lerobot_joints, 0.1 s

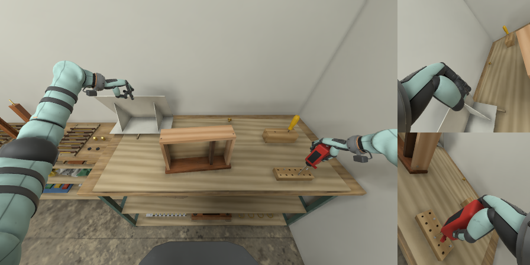R joints 9 72 -3 84 111 -70 -7, 446 -505 216, 0 8 -100, 94 34 3, 35, tips 9 16 104, 13 63 105, 2 64 105. L joints 63 46 -14 49 115 -88 -18, 644 301 375, 17 -30 -94, -67 66 -33, 0, tips 18 -37 68, 15 -40 105, 5 -37 63. Torso joints 386. Base. Head 0 42. Camera 84 0 684, 73 0 -68, 0 -100 0
{"right_j1.pos": 9.1, "right_j2.pos": 72.4, "right_j3.pos": -2.5, "right_j4.pos": 83.8, "right_j5.pos": 111.4, "right_j6.pos": -70.1, "right_j7.pos": -6.6, "right_grip.pos": 44, "right_thumb_x.pos": 9.1, "right_thumb_y.pos": 15.9, "right_thumb_z.pos": 103.8, "right_index_x.pos": 12.9, "right_index_y.pos": 63.4, "right_index_z.pos": 104.6, "right_middle_x.pos": 1.6, "right_middle_y.pos": 63.9, "right_middle_z.pos": 105.1, "left_j1.pos": 63.1, "left_j2.pos": 45.6, "left_j3.pos": -14.2, "left_j4.pos": 49.5, "left_j5.pos": 114.6, "left_j6.pos": -88.0, "left_j7.pos": -17.7, "left_grip.pos": 0, "left_thumb_x.pos": 18.0, "left_thumb_y.pos": -37.3, "left_thumb_z.pos": 67.5, "left_index_x.pos": 14.8, "left_index_y.pos": -40.2, "left_index_z.pos": 104.7, "left_middle_x.pos": 4.9, "left_middle_y.pos": -36.9, "left_middle_z.pos": 62.6, "t1.pos": 386.0, "forward.pos": 0.0, "left.pos": 0.0, "turn_left.pos": 0.0, "pan.pos": -0.1, "tilt.pos": 42.0}

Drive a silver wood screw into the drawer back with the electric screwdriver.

{"right_j1.pos": 9.4, "right_j2.pos": 72.1, "right_j3.pos": -2.9, "right_j4.pos": 83.4, "right_j5.pos": 111.4, "right_j6.pos": -70.3, "right_j7.pos": -6.8, "right_grip.pos": 25, "right_thumb_x.pos": 14.7, "right_thumb_y.pos": 59.8, "right_thumb_z.pos": 82.8, "right_index_x.pos": 16.6, "right_index_y.pos": 33.5, "right_index_z.pos": 93.5, "right_middle_x.pos": 3.4, "right_middle_y.pos": 43.5, "right_middle_z.pos": 98.2, "left_j1.pos": 63.2, "left_j2.pos": 45.5, "left_j3.pos": -14.2, "left_j4.pos": 49.4, "left_j5.pos": 114.6, "left_j6.pos": -88.0, "left_j7.pos": -17.7, "left_grip.pos": 0, "left_thumb_x.pos": 18.3, "left_thumb_y.pos": -37.3, "left_thumb_z.pos": 67.2, "left_index_x.pos": 14.8, "left_index_y.pos": -40.0, "left_index_z.pos": 104.8, "left_middle_x.pos": 4.7, "left_middle_y.pos": -36.6, "left_middle_z.pos": 62.8, "t1.pos": 385.8, "forward.pos": -0.1, "left.pos": 0.1, "turn_left.pos": 0.0, "pan.pos": -0.1, "tilt.pos": 42.0}
